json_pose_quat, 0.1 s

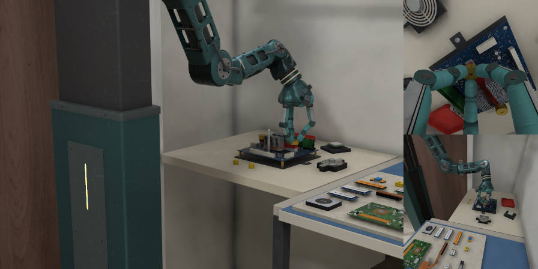R 522 -65 73, 0 1 -100, -38 93 0, 15, tips 0 -14 152, 14 8 152, -15 9 153. Base. Camera -990 -1037 496, 73 64 -23, 66 -75 -1
{"arm": {"position": [0.522, -0.065, 0.073], "rotation": [0.002, -0.192, 0.981, 0.003], "gripper": 0.015, "thumb": [0.000, -0.014, 0.152], "index": [0.014, 0.008, 0.152], "middle": [-0.015, 0.009, 0.153]}, "base": [0.000, 0.000, 0.000]}

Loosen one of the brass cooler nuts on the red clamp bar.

{"arm": {"position": [0.522, -0.065, 0.068], "rotation": [0.002, -0.436, 0.900, -0.001], "gripper": 0.014, "thumb": [0.000, -0.016, 0.152], "index": [0.013, 0.008, 0.152], "middle": [-0.013, 0.007, 0.153]}}
